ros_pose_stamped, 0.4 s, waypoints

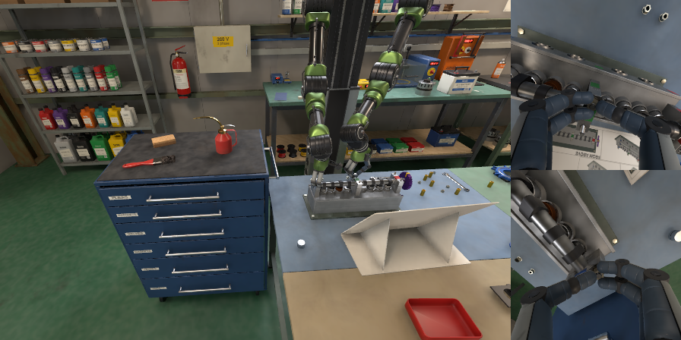R 531 -266 158, 0 0 -100, 87 -50 -1, 0, tips 0 -8 128, 12 10 132, -12 9 131. L 484 -77 155, 0 1 -100, -23 97 1, 2, tips 0 8 129, 12 -11 130, -12 -9 130. Base. Camera 1364 -581 802, -83 4 -56, 6 100 -2
right_pose: {position: {x: 0.5305, y: -0.2655, z: 0.1575}, orientation: {x: -0.866, y: -0.501, z: 0.001, w: 0.003}}
right_gripper: {position: 0.0005}
right_thumb: {thumb_x: 0.0000, thumb_y: -0.0078, thumb_z: 0.1277}
right_index: {index_x: 0.0115, index_y: 0.0102, index_z: 0.1317}
right_middle: {middle_x: -0.0115, middle_y: 0.0093, middle_z: 0.1310}
left_pose: {position: {x: 0.4839, y: -0.0766, z: 0.1550}, orientation: {x: -0.113, y: 0.994, z: 0.003, w: 0.002}}
left_gripper: {position: 0.0016}
left_thumb: {thumb_x: 0.0000, thumb_y: 0.0084, thumb_z: 0.1285}
left_index: {index_x: 0.0115, index_y: -0.0114, index_z: 0.1297}
left_middle: {middle_x: -0.0115, middle_y: -0.0092, middle_z: 0.1303}
base: {forward: 0.0000, left: 0.0000, turn_left: 0.000}

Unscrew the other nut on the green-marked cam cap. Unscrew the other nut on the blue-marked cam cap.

right_pose: {position: {x: 0.5303, y: -0.2659, z: 0.1554}, orientation: {x: -0.869, y: -0.495, z: 0.001, w: 0.002}}
right_gripper: {position: 0.0004}
right_thumb: {thumb_x: 0.0000, thumb_y: -0.0038, thumb_z: 0.1277}
right_index: {index_x: 0.0115, index_y: -0.0018, index_z: 0.1227}
right_middle: {middle_x: -0.0115, middle_y: 0.0003, middle_z: 0.1250}
left_pose: {position: {x: 0.4866, y: -0.0777, z: 0.1569}, orientation: {x: 0.009, y: 1.000, z: 0.001, w: 0.001}}
left_gripper: {position: 0.0098}
left_thumb: {thumb_x: 0.0000, thumb_y: 0.0130, thumb_z: 0.1289}
left_index: {index_x: 0.0115, index_y: -0.0166, index_z: 0.1298}
left_middle: {middle_x: -0.0115, middle_y: -0.0142, middle_z: 0.1303}
base: {forward: 0.0001, left: 0.0004, turn_left: 0.000}
